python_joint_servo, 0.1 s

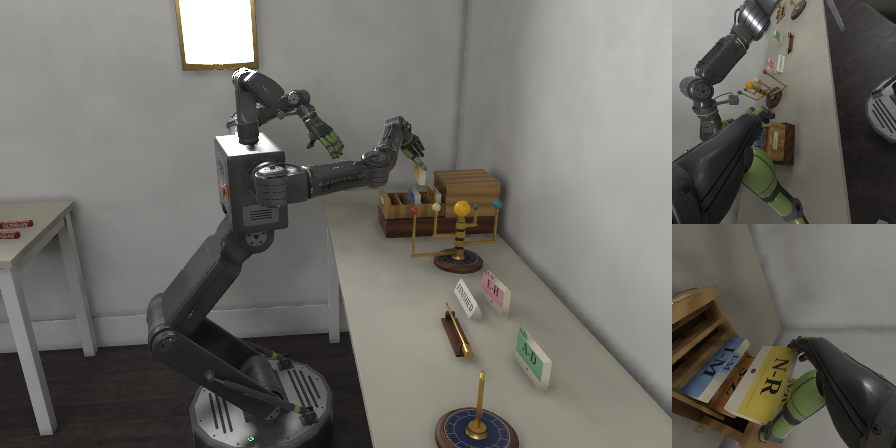R joints 90 -4 -72 54 58 -56 -29, 669 118 252, 62 -18 -76, 26 97 -2, 96, tips 15 -19 119, 22 116 118, 5 115 122, -12 110 120, -28 106 101. L joints 109 84 -78 127 117 -77 -29, 338 268 284, 20 9 -98, -30 95 3, 96, tips 15 37 107, 21 -130 106, 4 -130 108, -13 -131 104, -30 -124 84. Torso joints 362. Base. Camera -267 -1623 803, 30 88 -37, 94 -33 -1
right.servo_j([1.573, -0.064, -1.264, 0.941, 1.021, -0.985, -0.509])
right.gripper.move(0.096)
right.move_thumb(0.015, -0.019, 0.119)
right.move_index(0.022, 0.116, 0.118)
right.move_middle(0.005, 0.115, 0.122)
right.move_ring(-0.012, 0.110, 0.120)
right.move_little(-0.028, 0.106, 0.101)
left.servo_j([1.907, 1.473, -1.357, 2.220, 2.037, -1.337, -0.501])
left.gripper.move(0.096)
left.move_thumb(0.015, 0.037, 0.107)
left.move_index(0.021, -0.130, 0.106)
left.move_middle(0.004, -0.130, 0.108)
left.move_ring(-0.013, -0.131, 0.104)
left.move_little(-0.030, -0.124, 0.084)
torso.move(0.362)
base.move(0.000, 0.000, 0.000)

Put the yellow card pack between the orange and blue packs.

right.servo_j([1.590, -0.064, -1.316, 0.925, 1.053, -0.949, -0.489])
right.move_thumb(0.012, -0.012, 0.121)
right.move_index(0.020, 0.106, 0.122)
right.move_middle(0.005, 0.101, 0.125)
right.move_little(-0.028, 0.107, 0.099)
left.servo_j([1.909, 1.472, -1.355, 2.218, 2.040, -1.340, -0.500])
left.move_ring(-0.012, -0.130, 0.104)
left.move_little(-0.030, -0.125, 0.084)
torso.move(0.360)
